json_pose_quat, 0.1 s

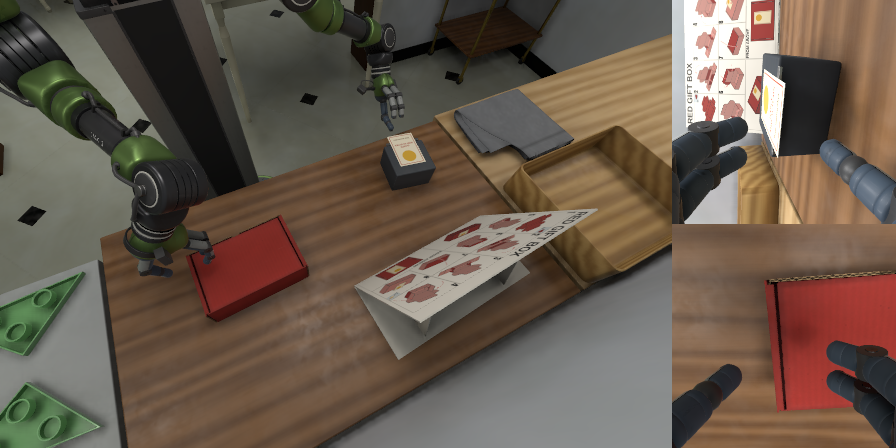R 444 -135 150, 0 0 -100, -3 100 0, 59, tips 0 -39 145, 12 38 146, -12 37 147. L 244 521 86, 94 -23 -26, -25 6 -97, 50, tips 0 34 146, 12 -33 147, -12 -33 147. Base. Camera 770 13 736, -40 25 -88, 48 88 3
{"right": {"position": [0.444, -0.135, 0.150], "rotation": [0.000, 0.013, -1.000, 0.001], "gripper": 0.059, "thumb": [0.000, -0.039, 0.145], "index": [0.012, 0.038, 0.146], "middle": [-0.012, 0.037, 0.147]}, "left": {"position": [0.244, 0.521, 0.086], "rotation": [0.375, -0.492, 0.622, -0.479], "gripper": 0.050, "thumb": [0.000, 0.034, 0.146], "index": [0.012, -0.033, 0.147], "middle": [-0.012, -0.033, 0.147]}, "base": [0.000, 0.000, 0.000]}

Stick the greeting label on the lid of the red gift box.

{"right": {"position": [0.444, -0.136, 0.150], "gripper": 0.057, "thumb": [0.000, -0.037, 0.145], "index": [0.012, 0.036, 0.146], "middle": [-0.012, 0.036, 0.147]}, "left": {"position": [0.248, 0.520, 0.085], "rotation": [0.378, -0.493, 0.622, -0.478], "gripper": 0.048, "thumb": [0.000, 0.032, 0.146], "index": [0.012, -0.031, 0.147], "middle": [-0.012, -0.031, 0.147]}}
